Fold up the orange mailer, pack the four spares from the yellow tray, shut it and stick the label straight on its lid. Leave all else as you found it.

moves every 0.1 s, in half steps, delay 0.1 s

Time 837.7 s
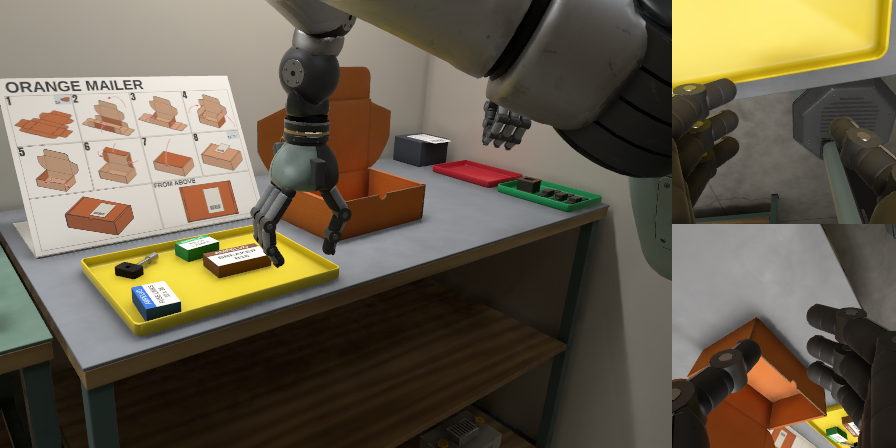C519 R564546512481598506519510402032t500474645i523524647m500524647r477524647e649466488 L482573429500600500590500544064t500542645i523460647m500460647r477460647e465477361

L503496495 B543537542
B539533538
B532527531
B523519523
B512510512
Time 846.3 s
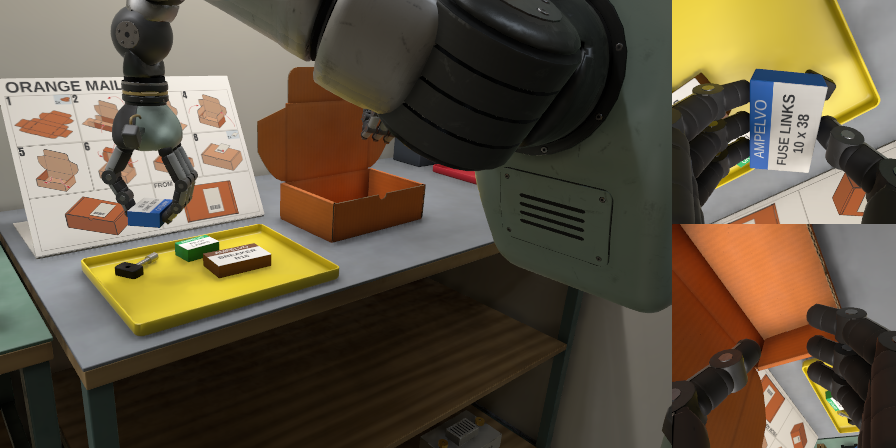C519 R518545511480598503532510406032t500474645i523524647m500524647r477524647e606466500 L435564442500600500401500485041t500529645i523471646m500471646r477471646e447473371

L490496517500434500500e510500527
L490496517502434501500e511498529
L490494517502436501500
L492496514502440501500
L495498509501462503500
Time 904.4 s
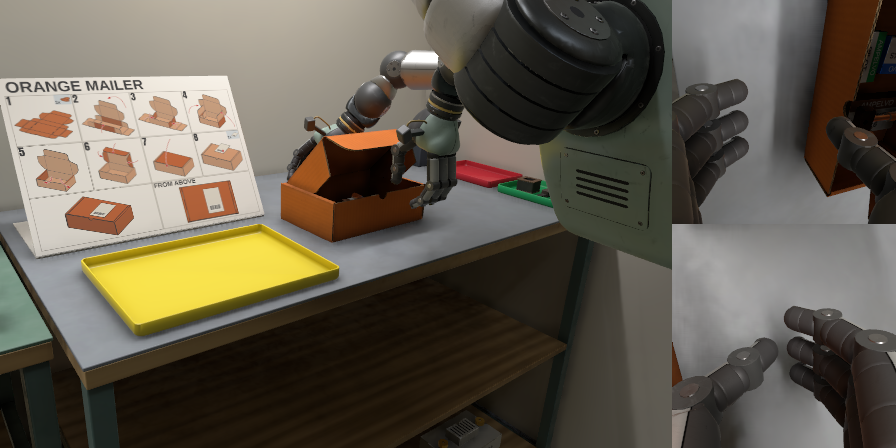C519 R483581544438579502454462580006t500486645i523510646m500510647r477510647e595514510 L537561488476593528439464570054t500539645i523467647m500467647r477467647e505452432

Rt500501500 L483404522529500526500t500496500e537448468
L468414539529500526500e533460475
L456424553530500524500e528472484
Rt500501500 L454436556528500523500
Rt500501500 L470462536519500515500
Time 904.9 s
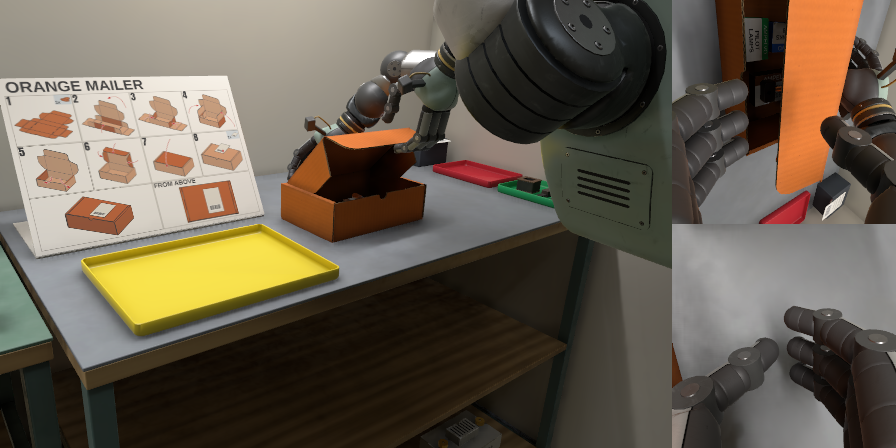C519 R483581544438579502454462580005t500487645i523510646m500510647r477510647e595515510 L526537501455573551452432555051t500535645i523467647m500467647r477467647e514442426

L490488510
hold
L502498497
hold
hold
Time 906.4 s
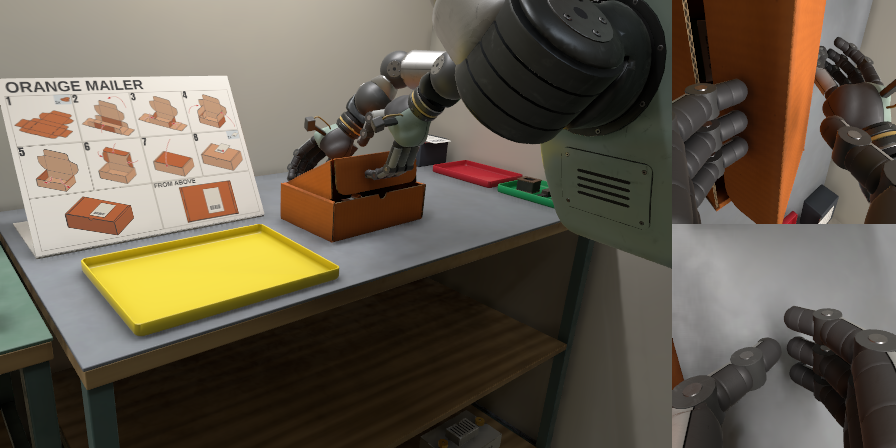C519 R483581545438579502454462580003t500489645i523510646m500510647r477510647e595514510 L519559509453571552453430554051t500535645i523467647m500466647r477466646e514455439

L504530493483500486500e469518498
L500518496475500479500e456514488
L499512497471500474500e452514486
R504492498t500497501i500502501m500502500r500501500 L501510498468498472500
R507464511507500500500t500495501i500504501m500503500r500503500 L505510496466498471500
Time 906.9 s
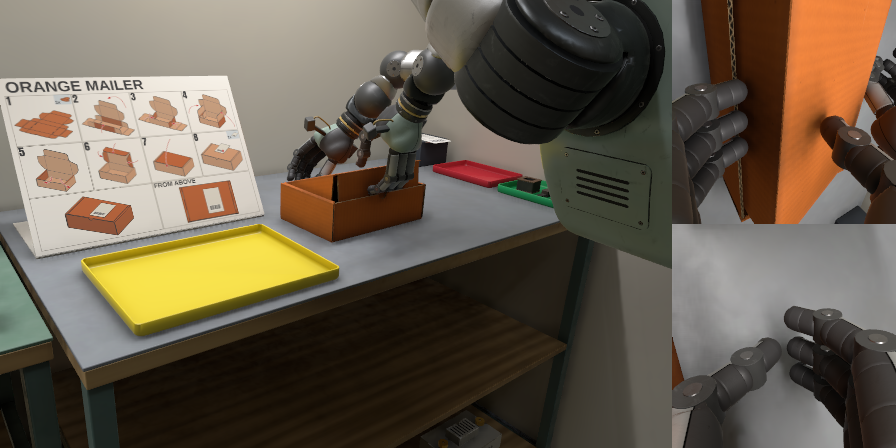C519 R483581545438579502454462580004t500489645i523510646m500510647r477510647e595514510 L519565508470589534441455567051t500535645i523467647m500467647r477467647e504459437

R515434530515502497500t500495500i500503500 L508510491466500471500
R541436545528504495500t500497500 L509512489468500472500
R568454553539506492500t500500499 L509514489469500473500
R583464557543508493500t500497500i500504500m500504500r500504500e581478540 L510518490472500477500
R584464558546508492500t500496500i500505500m500505500r500505500e577478531 L509518492477500480500t500497499
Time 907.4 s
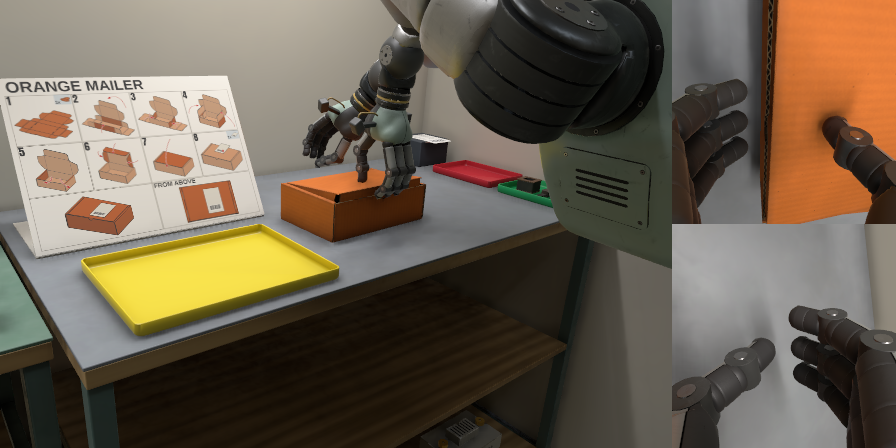C519 R496567558442577527455443569011t500485645i523513646m500513647r477514647e610507518 L522569506494600506434492575052t500537645i523467647m500467647r477467647e499465438

R583464557546508492500e569478524 L507512492486500488500
R581468556543508493500t500499500i500501500m500501500r500501500e562478520 L502500497t500497499
R580472558535508495500t500497500i500503500m500503500r500502500 L500480496
R580480558524506495500i500502500 L496458500i500502500m500502500r500502500
R580488558512504495500 L479452509501498503500t500499500i500501500m500501500r500501500
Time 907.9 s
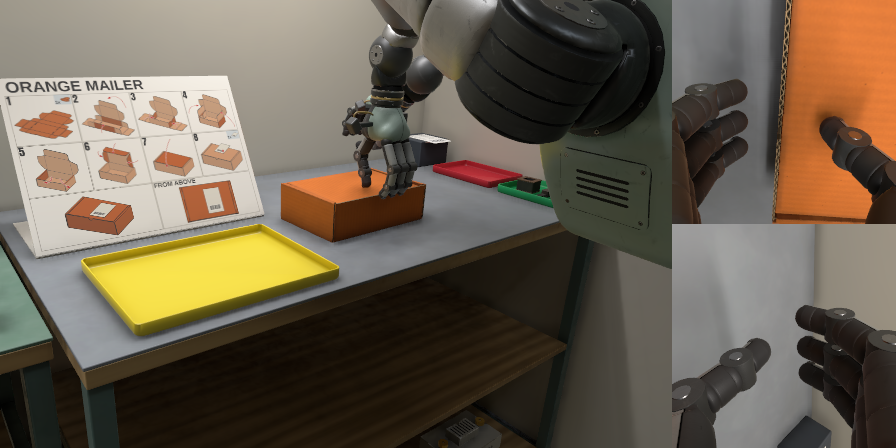C519 R520559577450565557455424547021t500480645i523518646m500519647r477518647e629502524 L522564505500600500434500575049t500534644i523467647m500467647r477467647e499465438

R581494560 L463462516502498504500t500494499i500504499m500504499r500504499
R580498562500502500500e556500502 L449472521504500505500t500498501i500503500m500503500r500503500e506488497
R579500559e552498502 L439478525507500504500t500496501i500505500m500505500r500505500e504492498
R580498558497502501500e548498500 L437478526509500505500t500496501m500504501
R580498558497504501500 L438478524506500506500t500495500i500505500m500505500r500505500e496510502
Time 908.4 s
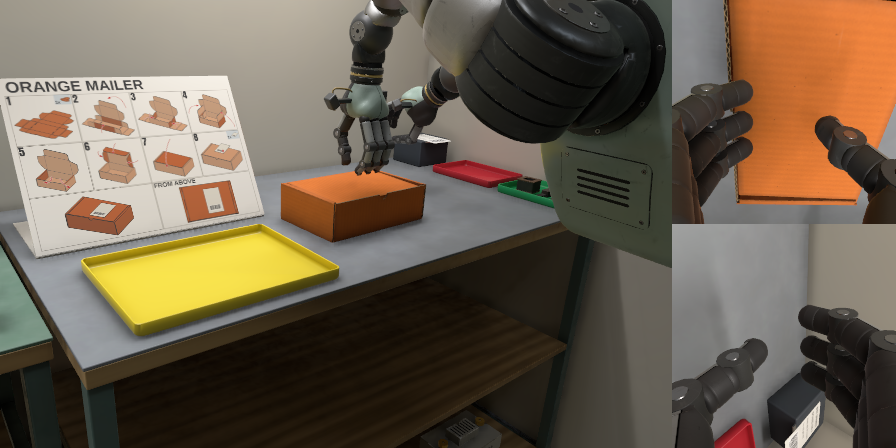C519 R540559593451565558456424548023t500479645i523519646m500519647r477519647e646502525 L508558511496600505434494575041t500530645i523472646m500472647r477472646e500462436

R579496559 L438478524506500506500t500495500i500505500m500505500r500505500e491522508
R577498558500502500500 L439480525506500506500t500495500i500505500m500506500e491522508
R579498559498502499500 L437480526506500506500t500495500i500505500m500505500r500504500
R578498557498502499500 L441482522506500506500t500498500i500501500m500501500r500501500
R580496558 L463488511t500492498i500504499m500504499r500504499
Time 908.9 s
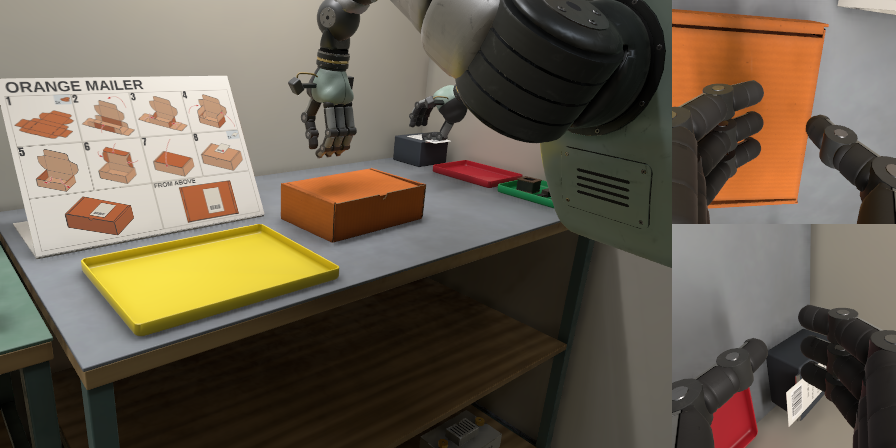C519 R563559612452566558457425550023t500479645i523519646m500519647r477519647e657502524 L490553519491599510434487574028t500524645i523478646m500478647r477477646e498465437

R578498557500504500500 Lt500499500i500501500m500502500r500501500
R578498557 Lt500498500m500501500
R578498557497502501500e498496499 Lt500493498i500503499m500504499r500503499
R580498558497502501500 L499498497t500500501i500500501m500499500r500500501
R573496554500504500500 Lm500499500r500501500
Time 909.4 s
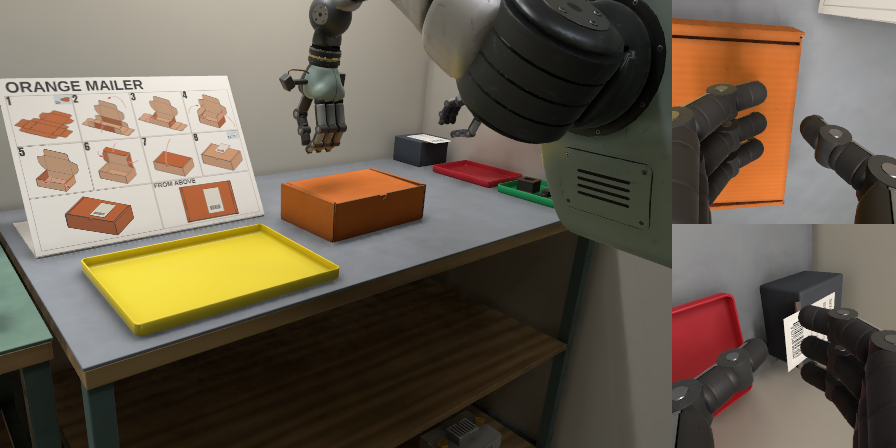C519 R583560628453567558458426552023t500479645i523519646m500519647r477519647e660502523 L489552519491599510434486574019t500518644i523481646m500481646r477480646e498465437

R545496530 Lt500503501i500499501m500499501r500500501
R514496508
hold
Lt500501500
hold
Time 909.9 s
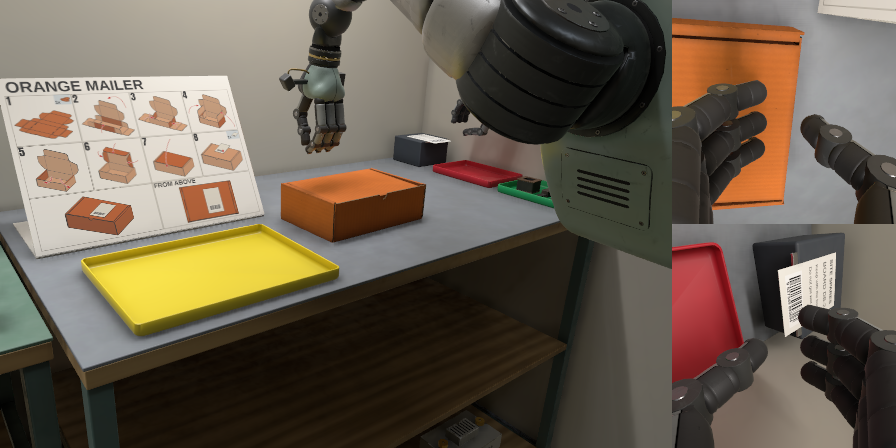C519 R588559633454567559459426553023t500479645i523519646m500519647r477519647e659503524 L489552519491599510434486574024t500521645i523479647m500480647r477480647e498465437

hold
R499498495
L499498495
hold
R498496496
hold
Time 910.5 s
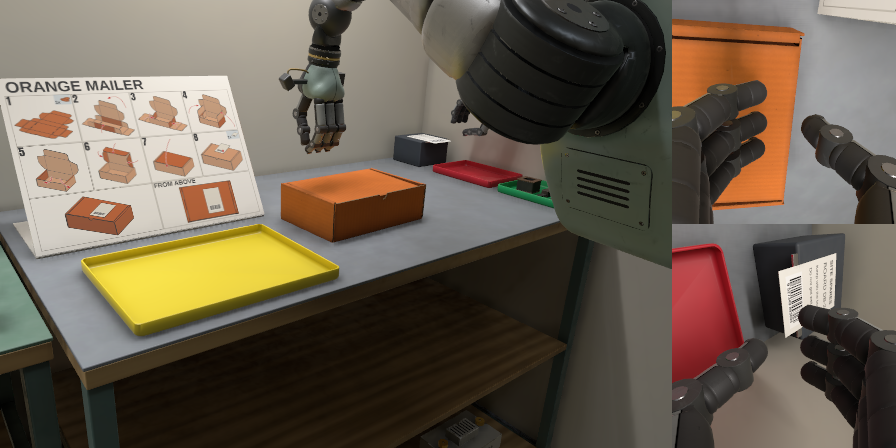C519 R588559632454567559459426553023t500479645i523519646m500519647r477519647e659503524 L489552519491599510434486574024t500522645i523479647m500480647r477480647e498465437

hold
R493528508515498511500
R486556520531496522500
R486566524535498527500
R482554527533498526500
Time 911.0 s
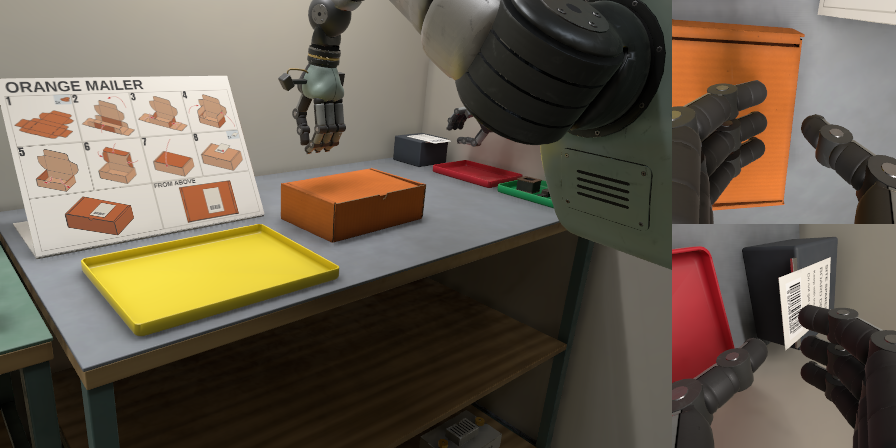C519 R585569637445549567469413539023t500479645i523519646m500519647r477519647e662515523 L489552519491599510434486574024t500522645i523479647m500480647r477480647e498465437

R478538526526498519500
R472522528516500512500
R472508528509500505500
R478502522t500502500i500499500m500497500r500498500
R489498512t500506500i500495500m500494500r500495500
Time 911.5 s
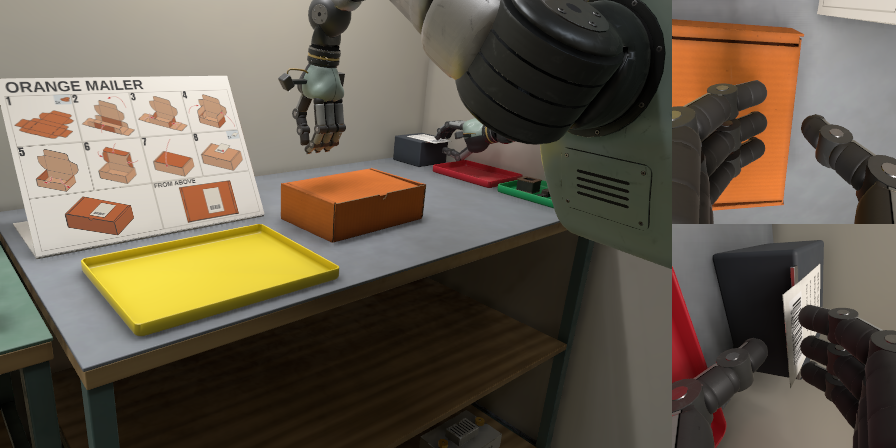C519 R578575645440534572478406527022t500479645i523519646m500519647r477519647e647526523 L489552519491599510434486574024t500522645i523479647m500480647r477480647e498465437

R496496500r500495500
Rt500506500i500495500m500494500r500495500
Rt500506500i500495500m500494500r500495500
Rt500506500i500495500m500494500r500495500
Rt500506500i500495500m500494500r500494500
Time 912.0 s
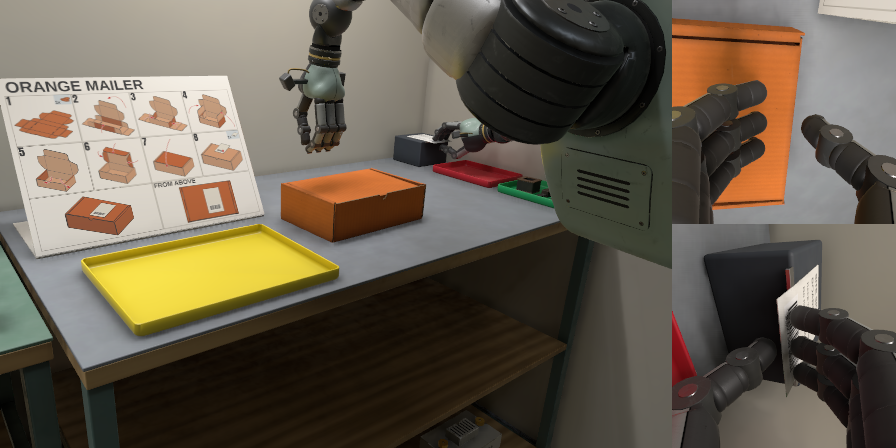C519 R578575646440534572478406526005t500488645i523511647m500511647r477511647e645527523 L489552519491599510434486574024t500522645i523479647m500480647r477480647e498465437

Rt500506500i500495500m500499499r500494500
Rt500506500i500495500r500499500
Rt500502500i500499500m500498499r500498499
Rt500504498i500498499m500495499r500496498
Rt500507495i500495497m500493498r500493497
Rt500510494i500494497m500492497r500492497
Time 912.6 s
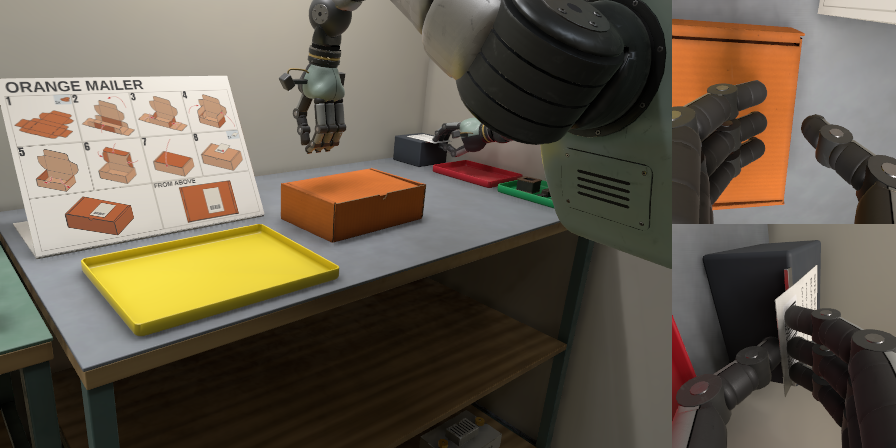C519 R578574646440534572478406526000t500492645i523509647m500509647r477509647e645527523 L489552519491599510434486574024t500522645i523479647m500480647r477480647e498465437

Rr500493497
hold
Rt500509496
Rr500494498
R502498492502500501500
R508490486506500506500
R512478479511500509500
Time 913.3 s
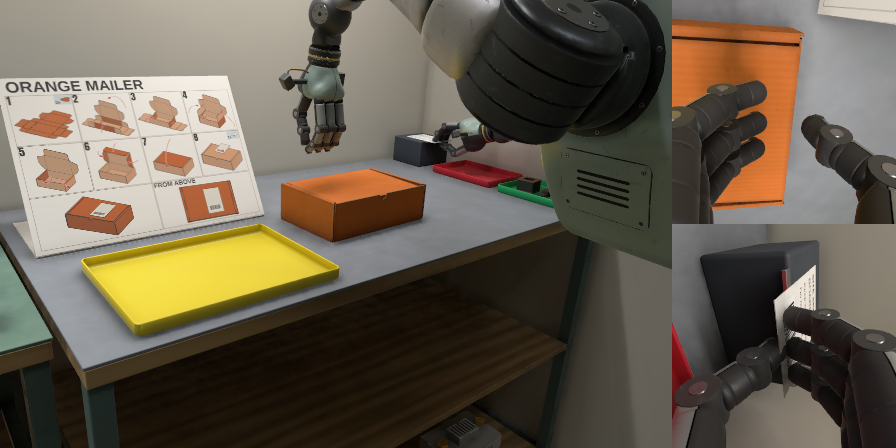C519 R578574646440532573479405525000t500493644i523508646m500508646r477508647e647527522 L489552519491599510434486574024t500522645i523479647m500480647r477480647e498465437

R519466472511500509500
R522452469511500509500e559486495
R522446469509500505500i500499500m500492497r500499500
R518444469505500503500i500499500r500498499
R521434464500500500500i500499500m500491497
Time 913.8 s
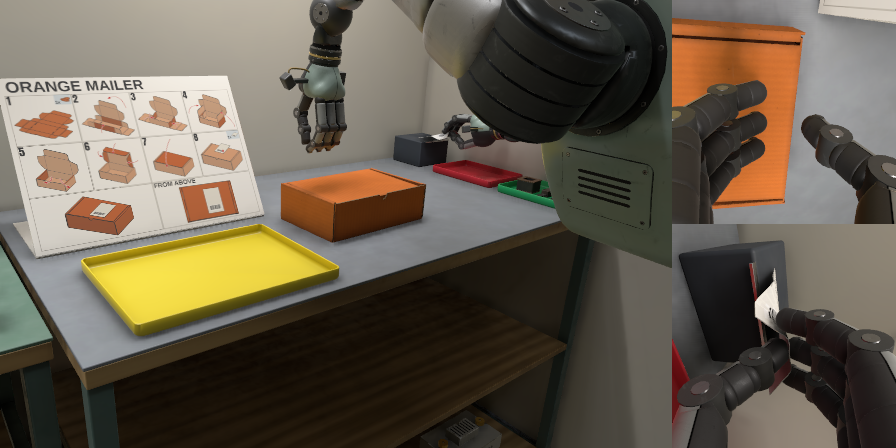C519 R584562639438521576486402517000t500495643i523504645m500508647r477503645e666523520 L489552519491599510434486574024t500522645i523479647m500480647r477480647e498465437

R521428456497498498500
R503438442497498498500
R482460427
R459480419e528484488
R448492414
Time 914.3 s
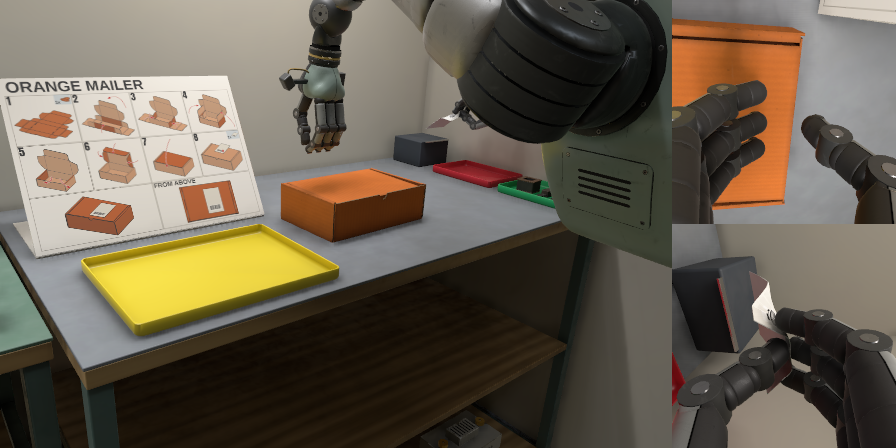C519 R584550624438524575485403519000t500495643i523504645m500508647r477502644e681515516 L489552519491599510434486574024t500522645i523479647m500480647r477480647e498465437

R443498411499498497500
R444498410t500506498m500490496
R445496408
R445498408e494504503
R444498410e483500509
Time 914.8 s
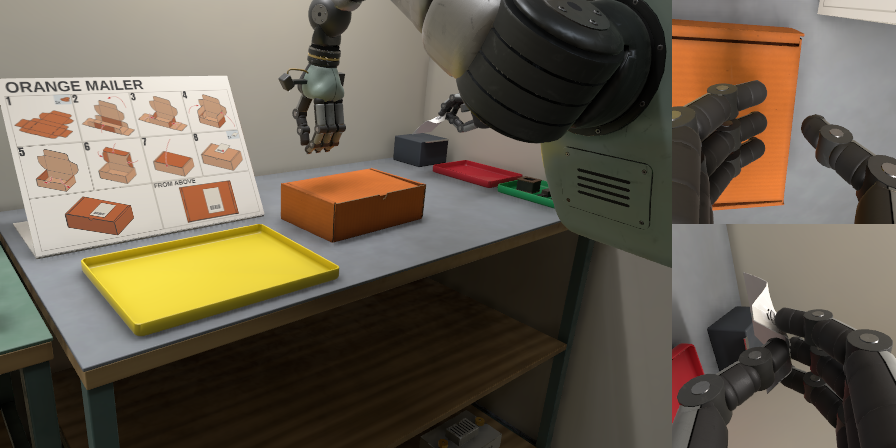C519 R569549600438525575484403519000t500495644i523504645m500508647r477502644e684515515 L489552519491599510434486574024t500522645i523479647m500480647r477480647e498465437

R439496409
R443496411500498500500i500499500m500489495r500499500
R445498411
R444498410e466510515
R444496410e459504518
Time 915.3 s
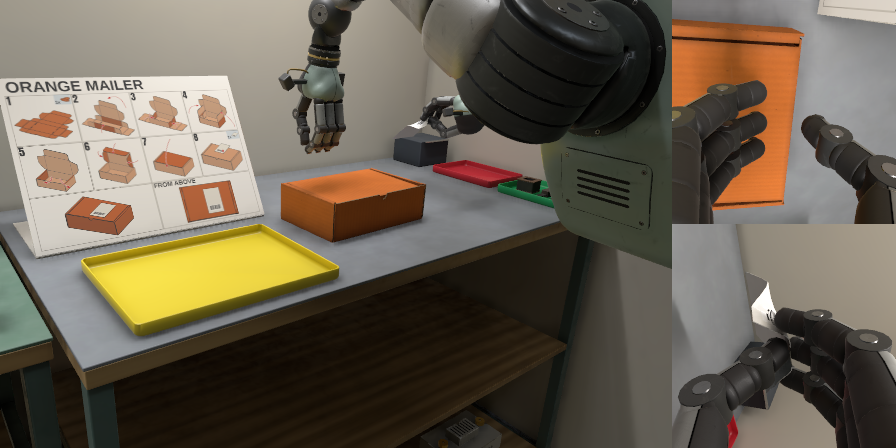C519 R554549575437525574484403519000t500495644i523503645m500508647r477501644e677517517 L489552519491599510434486574024t500522645i523479647m500480647r477480647e498465437

R442496409
R442498409500498500500
R444498410
R444496410e433514517
R444498410e424508516
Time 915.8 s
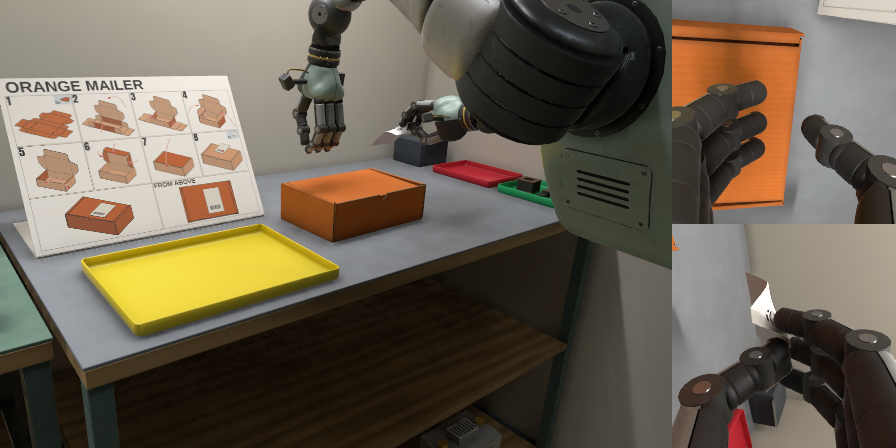C519 R539549551437525573484403519000t500495644i523503645m500508647r477501644e663520522 L489552519491599510434486574024t500522645i523479647m500480647r477480647e499465437

R444498410i500499500m500488495r500499500e415500516
R443498407e408496512
R442496409500498500500e405494508
R444498410e403496500
R446500413e406498494
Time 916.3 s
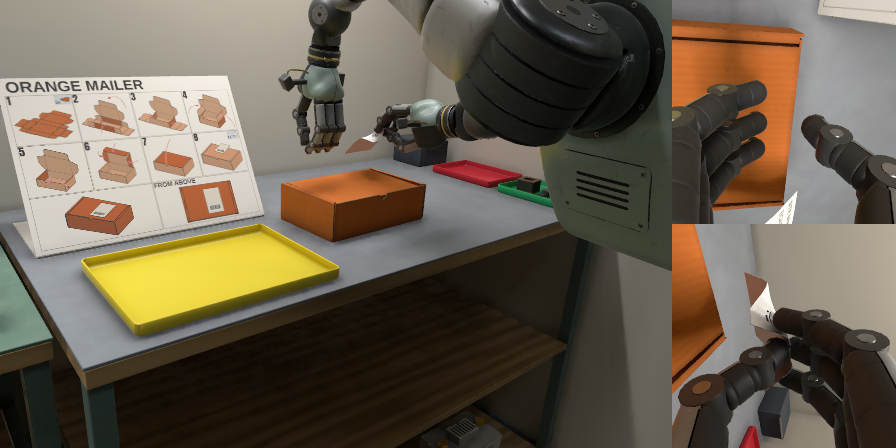C519 R524548526436525573483403519000t500495644i523502645m500508647r477500644e637518524 L489552519491599510434486574024t500522645i523479647m500480647r477480647e499465437

R457516438e425498489
R470528464e443492490
R487522486e472496496
Rm500487495e496504500
hold
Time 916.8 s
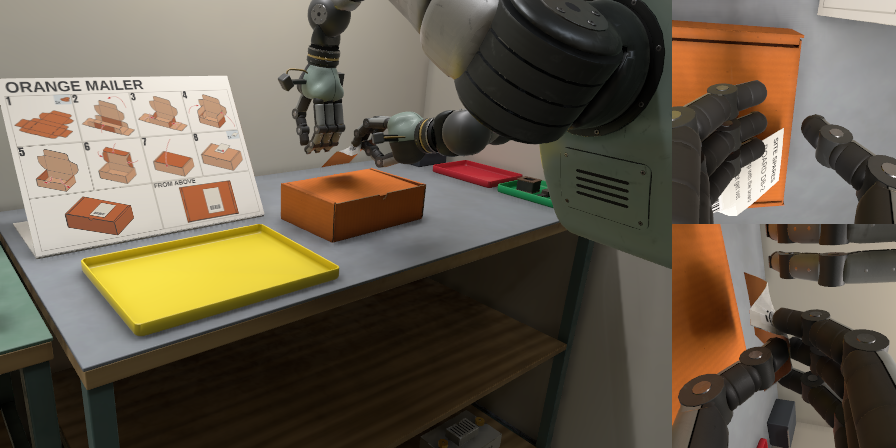C519 R516553515436525573483403519000t500495644i523502645m500508647r477500644e624515522 L489552519491599510434486574024t500522645i523479647m500480647r477480647e498465437

hold
hold
hold
R501510494
R503522488
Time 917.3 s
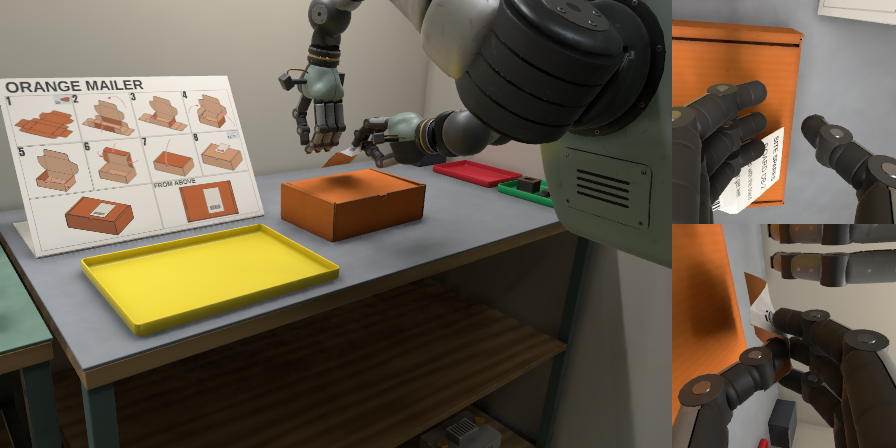C519 R516553515436525573483403519000t500495644i523502645m500508647r477500644e624515522 L489552519491599510434486574024t500522645i523479647m500480647r477480647e498465437

R504530486
R506534485 L504502500
R511538485 L520516518
R511540485e470482492 L535530536e531542543
R508526493e481494493 L540538542e533550547
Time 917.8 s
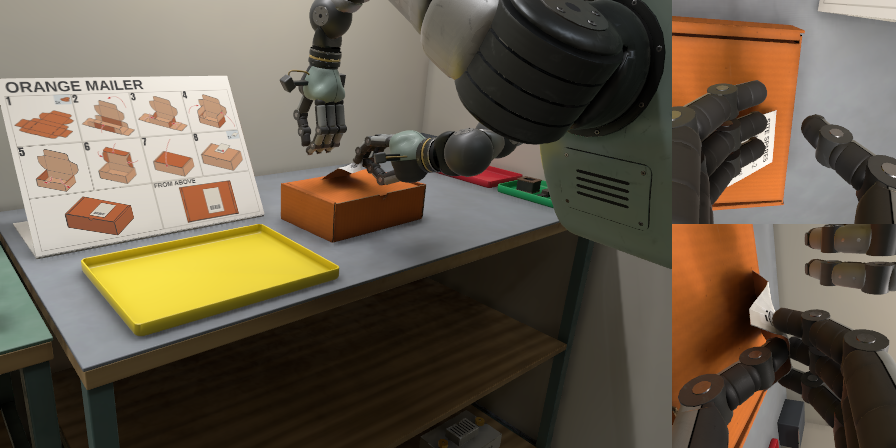C519 R518564511436525573483403519000t500495644i523502645m500508647r477500644e616508521 L493556523491599510434486574024t500522645i523479647m500480647r477480647e502469442

R504508498e497504498 L538538538502502501500
Re503508502 L532536528
L525534517
L521534512
L517534510
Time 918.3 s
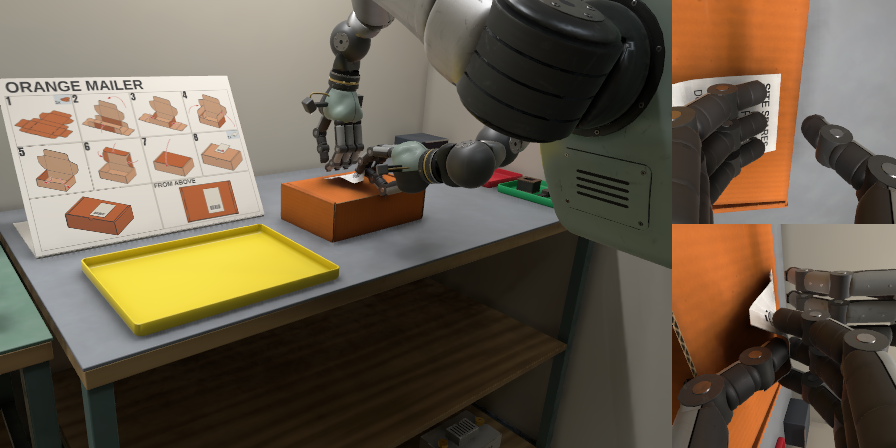C519 R518565511436525573483403519000t500495644i523502645m500508647r477500644e615508520 L500566531490599510435486575024t500522645i523479647m500480647r477480647e508478450

L511520504
hold
Lm500499500
hold
Lm500498500
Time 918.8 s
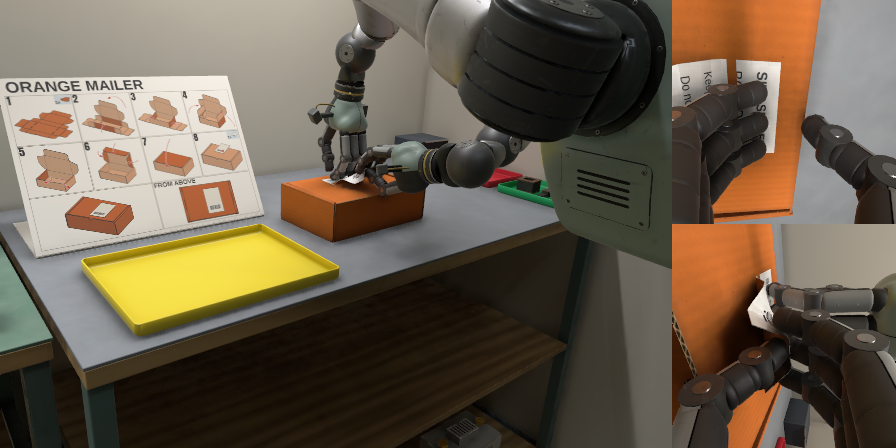C519 R518565511436526573483403519000t500494645i523502645m500507647r477500644e615508520 L502569532491599511435486574023t500522645i523480647m500481646r477481646e509479451

hold
Rt500505498m500491496 Lm500498500
Rt500502499m500497499 L501506498
Rt500499500m500501500 Lr500498501
Ri500501500r500501500 L501508498500500500500
R502498497t500499500i500502500m500501500r500502500 Lm500498501
R513498485t500499500m500501500e496492500
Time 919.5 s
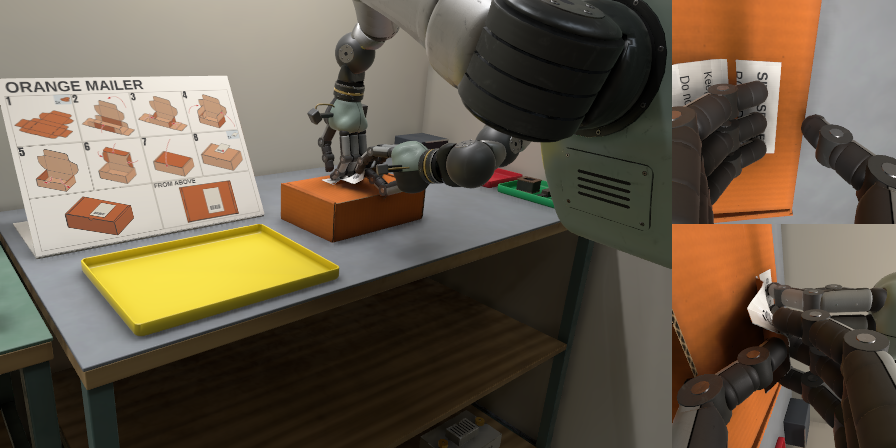C519 R518565511436526573483403519000t500493645i523502645m500509648r477501644e615508520 L502569532491599510435486574024t500522645i523480646m500480646r477481646e509480451

R524498470t500497499i500504500m500503499r500504500e488482493
R532494461t500496498i500508501m500506499r500508501e487480495 Lr500498502
R536492461t500493497i500512501m500508499r500513501e492482498 L501508494
R546490480t500494497r500512502e509470501 L510510483
R553486508t500493498i500507501 L520508470m500499501
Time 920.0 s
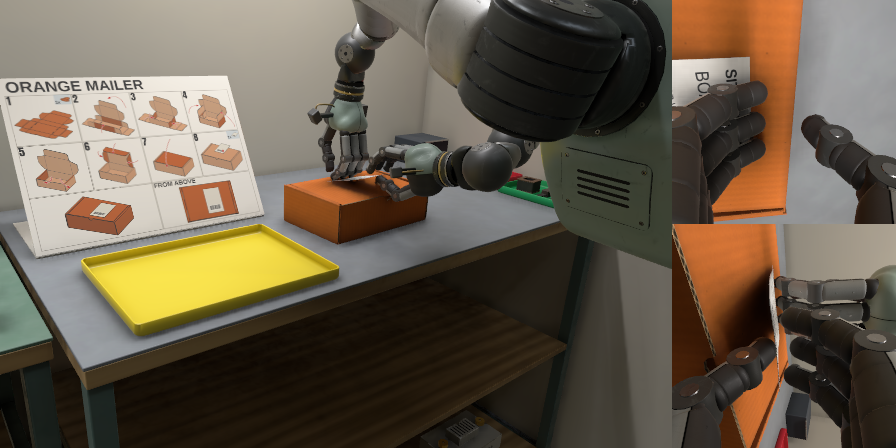C519 R526564504436526572483403519013t500484645i523512646m500514647r477510645e613501520 L502569532491599511435486574024t500522645i523481646m500481646r477482646e508479450

R562480529t500495499e561460514 L526508462r500495502
R568476539r500502501e585462517 L529508461r500493502
R571476545e591458514 L532506461m500495502r500492502
R569476544r500501500e585454505 L529508461i500497501r500491502
R567478543t500501501e572444495 L527508460i500497501m500494502r500491502
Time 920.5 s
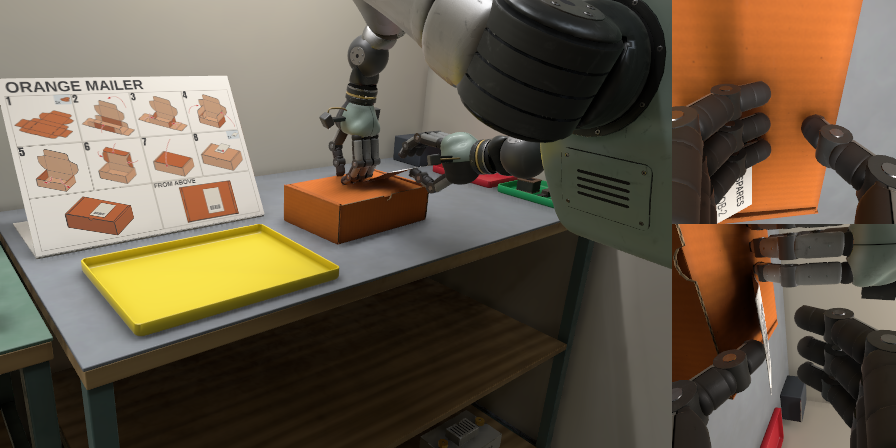C519 R543559514436525572483403519022t500478643i523516646m500517647r477516647e633487522 L509569524491599511435485574022t500522645i523482646m500482646r477483646e502475445

R563480539t500502501e548434484 L527508460i500496501r500490503
R538486522e525456489 L527508460m500493502
R512494507t500503501e511490497 L525508461r500490503
Re505508503 L515508474m500493502
Rt500502501 L507508488i500497501m500493502r500490503
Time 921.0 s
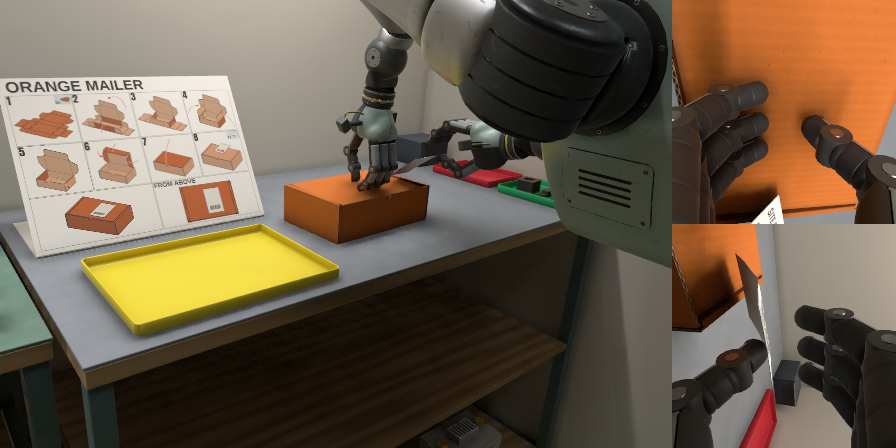C519 R554555521436526573483403519020t500480645i523516646m500517647r477517646e639477520 L516569515491599511434485574023t500522645i523480646m500482646r477482646e499473442

Lm500492502r500489503
Rt500501500 Li500497501
Rt500501500
Lm500492502r500488503
Li500497501
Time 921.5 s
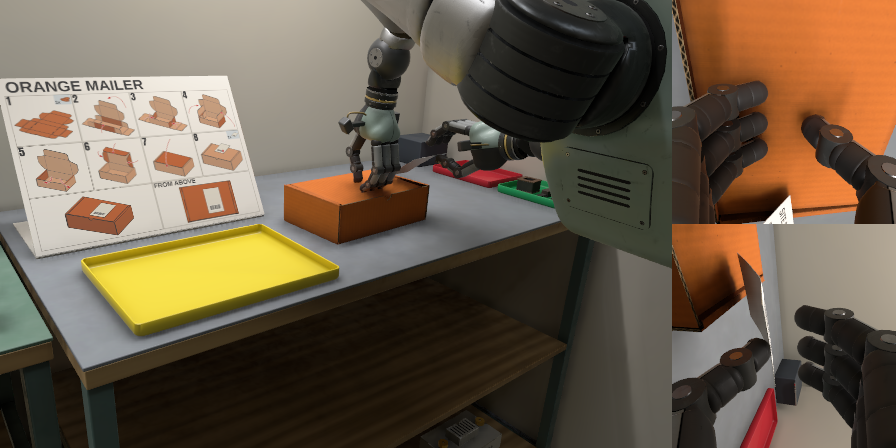C519 R554555521436526573483403519018t500482645i523516646m500517647r477517646e639478520 L516569515491599511434486574024t500522645i523480647m500481646r477482646e499473442

hold
hold
Lr500488503
Lr500488502
Lt500501500i500496501m500492502r500487502
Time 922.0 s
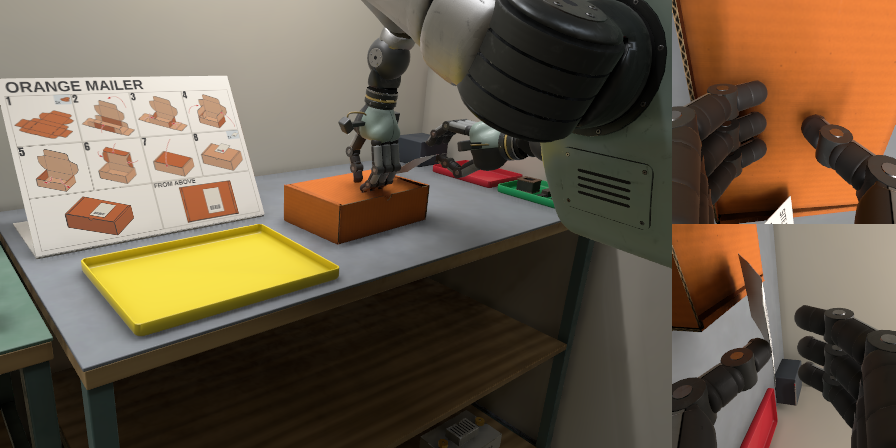C519 R554555521436526573483403519018t500482645i523516646m500517647r477517646e639478520 L516569515491599511434486574024t500522645i523480647m500480647r477481646e499473442

R499496497e504502500 L499488495t500505500i500492500m500488501r500483502
R499494497e511508504 L493464496t500508500i500488500m500483501r500479501
R501492498e516512505 L472454505498500499500t500511500i500489499m500488499
R500490496t500499499e516514505 L447460511497498498500t500512500i500491500r500496499
R488488489e527542513 L435470513495498497500t500512500i500491500m500495499r500499499
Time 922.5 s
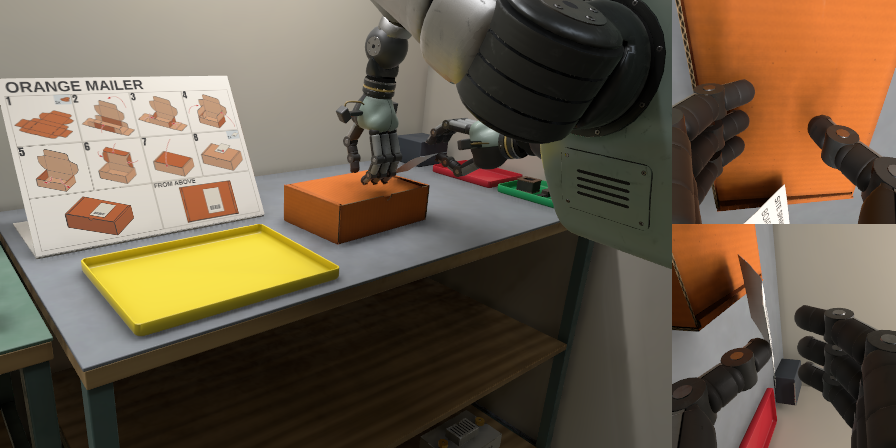C519 R554554521436526573483403519018t500482645i523516646m500517647r477517646e643481521 L511561516492599509434488574049t500531645i523467647m500464647r477460648e499469440

R473484482e534574517 L431472516496498495500t500513500i500491500m500494500r500498499
R461488484500504500500t500499500e520600518 L432474518498498496500t500513500i500489500m500491500r500493500
R446492485500506500500e489604515 L433474517497498498500t500512500i500489500m500490500r500491500
R437496485500508500500e458592506 L432474514495498497500
R435496485502508501500e439572502 L434474515
